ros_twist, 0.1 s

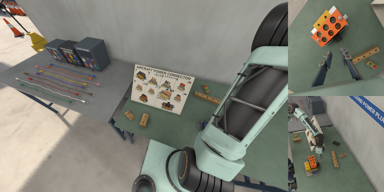R 423 -281 172, 0 -1 -100, 46 89 -1, 34. Base. Camera -11 160 699, 55 20 -81, 33 -94 0

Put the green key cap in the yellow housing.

twist: {linear: {x: 0.218, y: 0.064, z: -0.064}, angular: {x: -0.01, y: -0.06, z: 0.63}}
gripper: {position: 0.034}
cmd_vel: {linear: {x: 0.000, y: 0.000}, angular: {z: 0.00}}
